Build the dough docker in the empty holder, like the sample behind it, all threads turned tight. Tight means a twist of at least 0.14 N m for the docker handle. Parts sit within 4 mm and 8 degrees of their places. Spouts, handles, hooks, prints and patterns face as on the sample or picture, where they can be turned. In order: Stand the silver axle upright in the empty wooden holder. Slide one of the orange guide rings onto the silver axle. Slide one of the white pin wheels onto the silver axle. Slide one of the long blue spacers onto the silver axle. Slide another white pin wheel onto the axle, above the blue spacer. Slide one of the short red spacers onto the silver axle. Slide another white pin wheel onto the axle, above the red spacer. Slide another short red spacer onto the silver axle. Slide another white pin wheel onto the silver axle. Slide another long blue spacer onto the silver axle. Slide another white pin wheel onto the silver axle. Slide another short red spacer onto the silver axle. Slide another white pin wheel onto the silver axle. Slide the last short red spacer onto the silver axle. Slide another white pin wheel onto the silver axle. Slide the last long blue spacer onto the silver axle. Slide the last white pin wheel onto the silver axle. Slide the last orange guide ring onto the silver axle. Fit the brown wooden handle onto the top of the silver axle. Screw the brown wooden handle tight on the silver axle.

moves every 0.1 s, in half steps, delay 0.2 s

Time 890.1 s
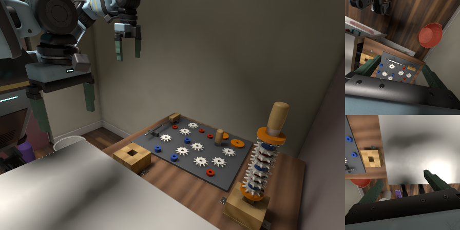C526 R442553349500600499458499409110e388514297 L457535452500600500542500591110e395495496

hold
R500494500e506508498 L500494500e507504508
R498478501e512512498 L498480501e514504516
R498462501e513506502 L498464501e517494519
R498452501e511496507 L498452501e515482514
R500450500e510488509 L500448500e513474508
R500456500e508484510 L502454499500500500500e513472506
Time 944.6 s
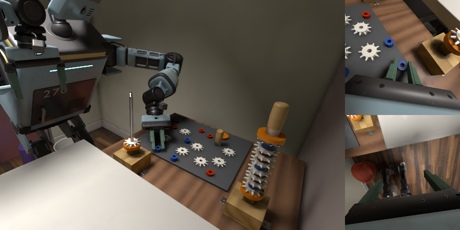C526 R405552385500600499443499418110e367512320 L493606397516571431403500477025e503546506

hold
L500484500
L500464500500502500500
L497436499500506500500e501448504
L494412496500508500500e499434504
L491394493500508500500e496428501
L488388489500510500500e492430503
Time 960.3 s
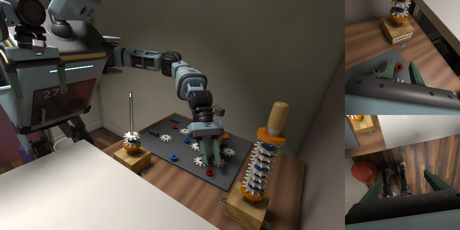C526 R405552385500600499443499418110e367512320 L538598369518571432403500474036e500541477

L500506500
L500504500500498500500
hold
hold
hold
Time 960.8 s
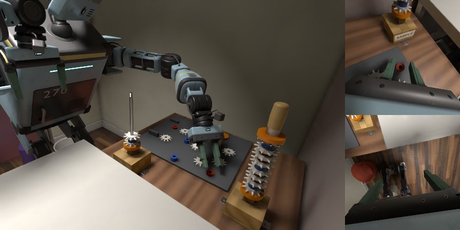C526 R405552385500600499443499418110e367512320 L538601369520571432404500472036e500543476

L502512499
L504524499
L504528499
L502522499
L500516500
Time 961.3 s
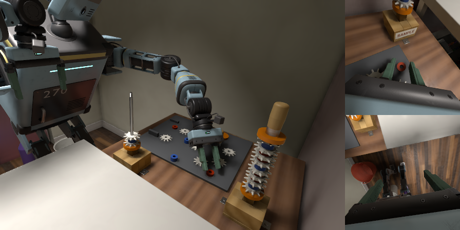C526 R405552385500600499443499418110e367512320 L538603369520571432404500472036e500544476

L501508502
hold
hold
L500500500500500500464
hold
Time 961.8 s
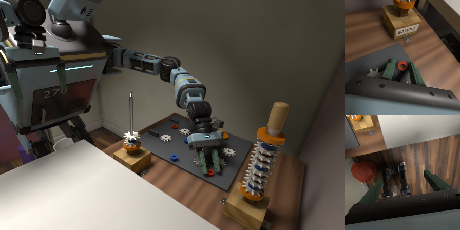C526 R405552385500600499443499418110e367512320 L539607369520571432404500472036e500547475

hold
hold
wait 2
L500486500500502500500
L497468499
L489440500500506500500
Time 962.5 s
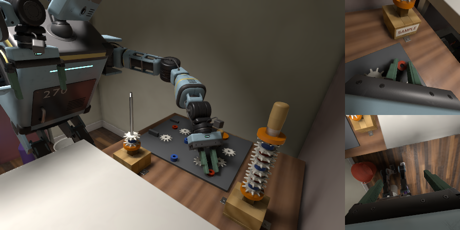C526 R405552385500600499443499418110e367512320 L539607369520571432404500472024e500547475

L475420502500508500500e507448521
L458412506500508500500e507434527
L443414507500508500500
L433416509501510502500
L431416509501510502500
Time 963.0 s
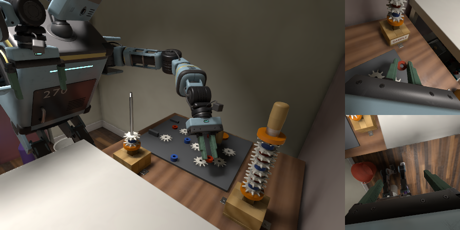C526 R405552385500600499443499418110e367512320 L534591370517570431403500477024e501536480

L431416509500510500500
L429418508500510500500
L429418508500510500500
L431416507501510502500
L431418509501510502500e487450511
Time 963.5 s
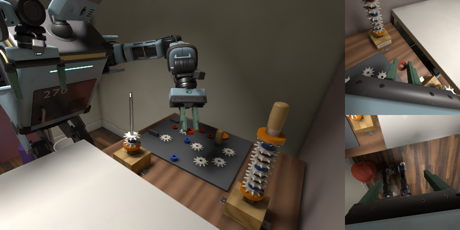C526 R405552385500600499443499418110e367512320 L517570372511570430401500484024e501522487

L431420509500510500500
L427422509500510500500
L421428511500510500500
L411446512500510500500
L405468512500508500500
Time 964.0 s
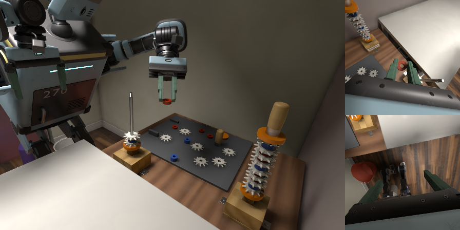C526 R405552385500600499443499418110e367512320 L499548375505571429400500493024e497509491

L417488510500508500500e495490498
L435502508501506502500e501502496
L465512504501504502500
L487514500
L496512501
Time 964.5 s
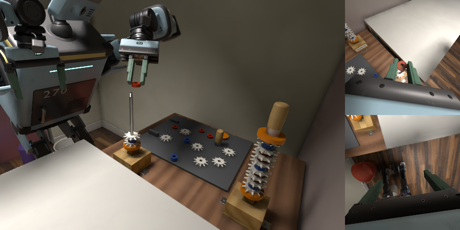C526 R405552385500600499443499418110e367512320 L476538378500571429400501501024e495503492

L498508501
L500504500
hold
L500502500
hold
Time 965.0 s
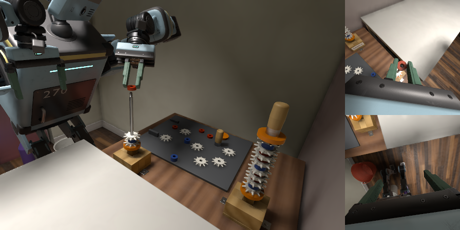C526 R405552385500600499443499418110e367512320 L473541378499571429400500502024e495504492

hold
hold
L499504498
L499508496
L497514497
L497518499
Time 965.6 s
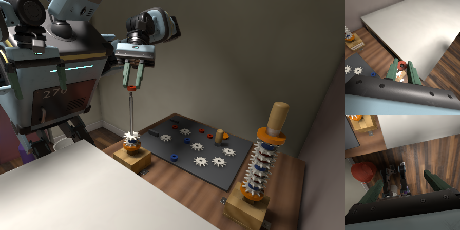C526 R405552385500600499443499418110e367512320 L473541378499571429400500502024e495504491

L500520500
L500522500
L500532500
L500544500
L500562500
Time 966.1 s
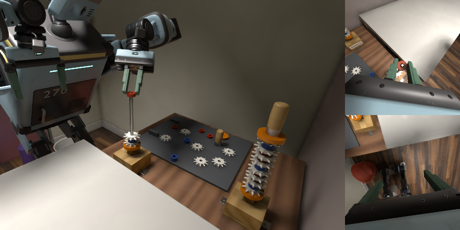C526 R405552385500600499443499418110e367512320 L472546378498571429400500502024e496506491

L502574499e510528492
L502582499e509530490
L500582500
L500576500
L500566500
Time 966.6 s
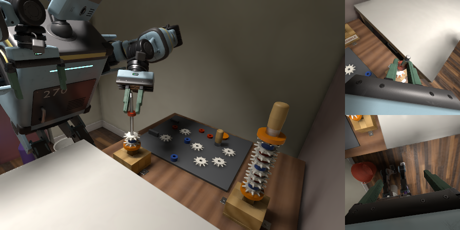C526 R405552385500600499443499418110e367512320 L472563378498571429400500502024e499513489

L500546500
L500528500500500500512
L500512500e499498496
Le499496498
hold
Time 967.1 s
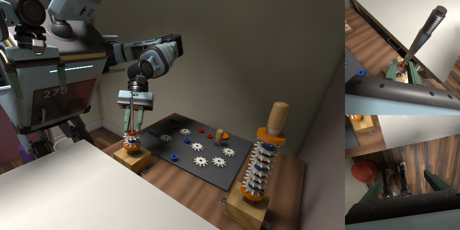C526 R405552385500600499443499418110e367512320 L472578378498571429400500502033e501522487

L501500502
hold
hold
hold
L500496511
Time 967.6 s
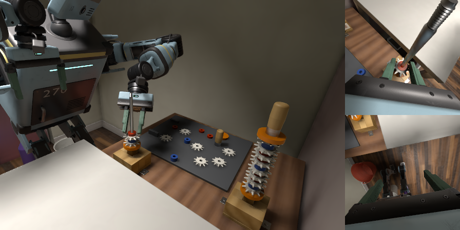C526 R405552385500600499443499418110e367512320 L472579378498571429400500502036e501522487

L503492527
L509486550500498500500
L519484566500496500510e500486568
L548498547500492500500
L581512518500486500500
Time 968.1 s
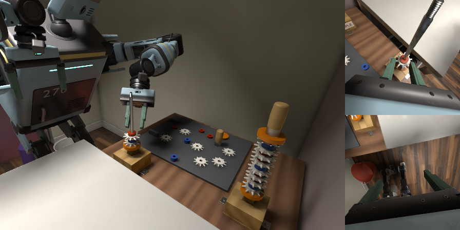C526 R405552385500600499443499418110e367512320 L474576386499571429400500501039e501521493

L599522497500482500500
L602526490502482499500e503514497
L601528486502482499500e503512490
L601526486500482500500e503514484
L599528487500482500500e504520486
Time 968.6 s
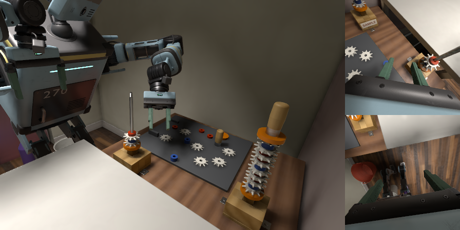C526 R405552385500600499443499418110e367512320 L496580388509571430401500488046e502523501

L601524486500482500500e503518478
L600530488500482500500e502522476
L595532488499480498500e501522472
L573554491500480500500e501530468
L551558493499482498500
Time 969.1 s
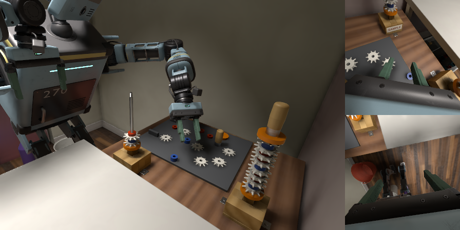C526 R405552385500600499443499418110e367512320 L523588384520571433404500471046e503528496

L527552497500488500500
L508530499500494500500
L502514499499496498500
L500508500
L500506500
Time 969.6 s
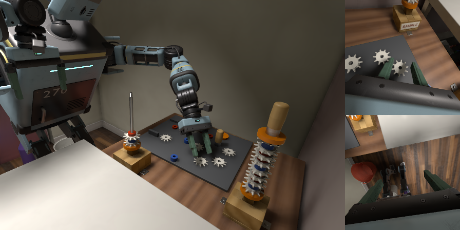C526 R405552385500600499443499418110e367512320 L532599383527571435408500461046e503535490

hold
hold
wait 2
L503512501500498500500
L504524501500496500500
L503528501
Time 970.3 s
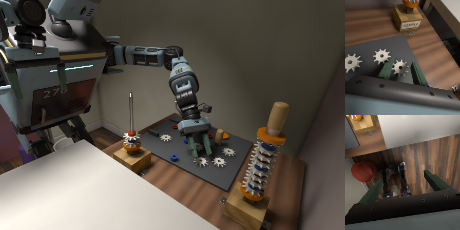C526 R405552385500600499443499418110e367512320 L533601383529571435408500460046e503536490

L502522499
L500516500
L499508498
L500502500
hold
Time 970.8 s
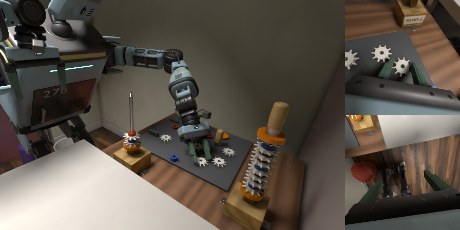C526 R405552385500600499443499418110e367512320 L533606383530571436409500458046e503540489

L500500500500500500460
L500500500500500500460
L500500500500500500460
L500504500501500502465
hold
